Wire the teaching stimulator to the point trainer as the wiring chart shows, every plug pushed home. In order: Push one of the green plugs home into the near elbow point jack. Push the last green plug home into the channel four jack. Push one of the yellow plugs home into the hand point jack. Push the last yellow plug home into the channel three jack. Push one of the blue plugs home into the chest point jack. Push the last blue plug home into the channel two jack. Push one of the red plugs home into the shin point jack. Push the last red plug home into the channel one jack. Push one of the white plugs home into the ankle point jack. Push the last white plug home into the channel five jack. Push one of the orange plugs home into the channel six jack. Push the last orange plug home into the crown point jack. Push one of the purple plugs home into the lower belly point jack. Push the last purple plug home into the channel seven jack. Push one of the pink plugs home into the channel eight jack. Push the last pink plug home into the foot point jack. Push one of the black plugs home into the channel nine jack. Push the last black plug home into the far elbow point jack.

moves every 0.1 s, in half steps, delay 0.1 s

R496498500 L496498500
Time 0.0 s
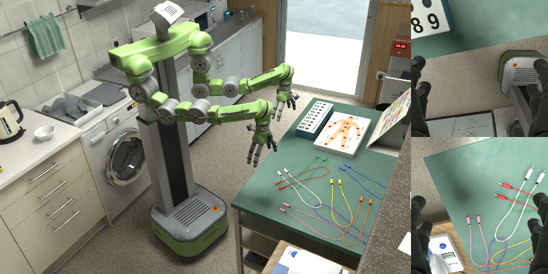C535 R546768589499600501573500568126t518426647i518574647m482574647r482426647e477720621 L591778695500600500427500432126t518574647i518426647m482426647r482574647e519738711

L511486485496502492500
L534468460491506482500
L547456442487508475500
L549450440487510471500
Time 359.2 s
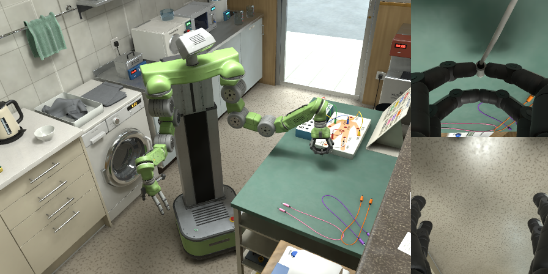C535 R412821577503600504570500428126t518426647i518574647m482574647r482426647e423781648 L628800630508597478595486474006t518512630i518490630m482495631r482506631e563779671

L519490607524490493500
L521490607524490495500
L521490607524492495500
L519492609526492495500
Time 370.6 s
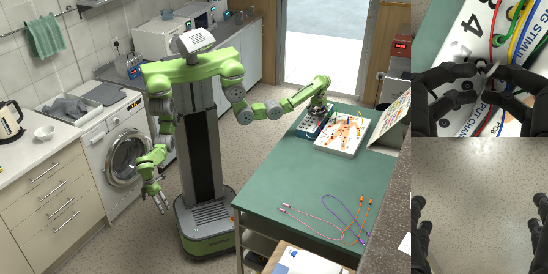C535 R412821577503600503570500428126t518426647i518574647m482574647r482426647e423781648 L647804723501598521600500493012t518515630i518486630m482487630r482513630e576772698

L496472500t500511502i500488501m500488501r500512501
L496474502t500515500i500484500m500484500r500516500
L498476502t500514502i500485503m500484503r500515503
L498486502i500490502
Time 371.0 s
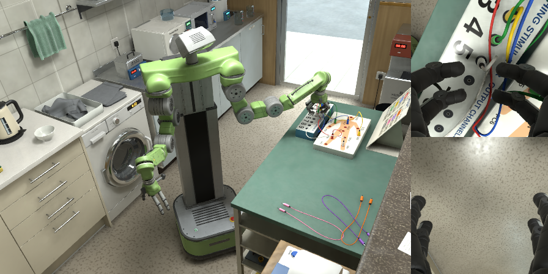C535 R412821577503600504570500428126t518426647i518574647m482574647r482426647e423781648 L646798723502598521600500493043t518530631i518471631m482472631r482529631e576768698

Lt500503501i500496501m500495501r500505501
L498492500t500504505i500493507m500493507r500507507
L498488500t500509512i500492512m500493512r500508512
L498486502t500513512i500487512m500487512r500513512
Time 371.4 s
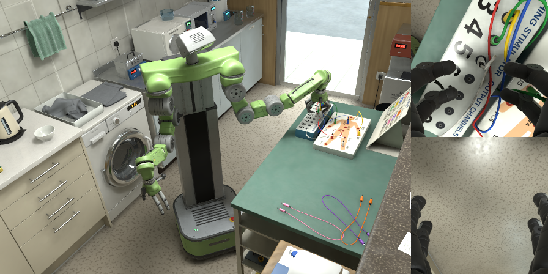C535 R412821577503600504570500428126t518426647i518574647m482574647r482426647e423781648 L646797723502598521600500493060t518538639i518461639m482461640r482539639e576766698

L498486502t500509508i500491507r500509507
L498486502
L498486502t500501501
L498486502
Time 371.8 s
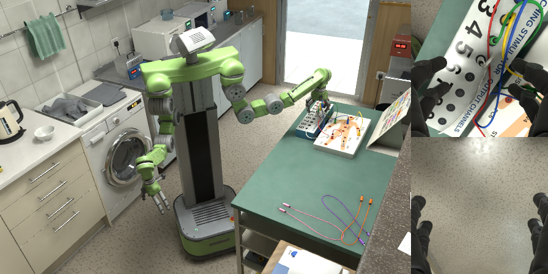C535 R412821577503600503570500428126t518426647i518574647m482574647r482426647e423781648 L646794723502598521600500493078t518546647i518452646m482452646r482548646e576764699

L498484500t500502499
L498484500t500501500
L498486500500502500500t500501500
L498480500502512502500
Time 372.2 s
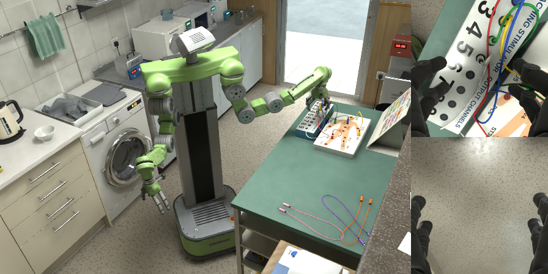C535 R412821577503600503570500428126t518426647i518574647m482574647r482426647e423781648 L646790723502598521600500491080t518548647i518452646m482452646r482548646e576762699

L498474496502524506500
L500478490502530508500
L503482484504532508500
L507486478504532508500
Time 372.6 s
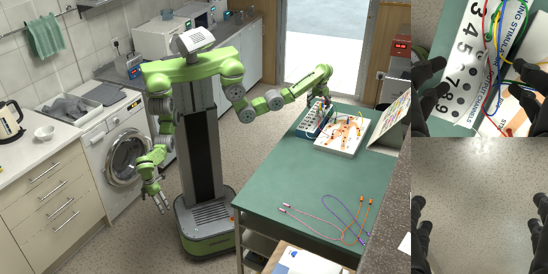C535 R412821577503600503570500428126t518426647i518574647m482574647r482426647e423781648 L647786721501597523596506472080t518548647i518452646m482452646r482548646e577757697

L511490471502532508500
L518492459502532508500
L525492447502528506500
L529496439502522504500
